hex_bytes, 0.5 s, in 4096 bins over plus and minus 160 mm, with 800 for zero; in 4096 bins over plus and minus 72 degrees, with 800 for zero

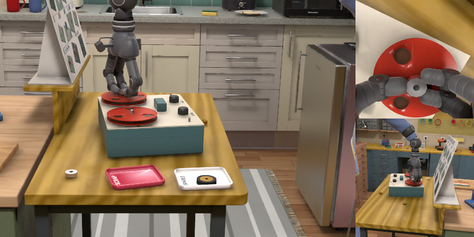R -139 412 1577, 0 100 0, -54 0 84, 15, tips 0 -20 158, 15 17 160, -15 17 160. Base. Camera 512, 1 29 96, 100 -2 0

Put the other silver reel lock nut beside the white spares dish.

7FB8057C28007FD6E2FF2800800800800800800800800800800800800
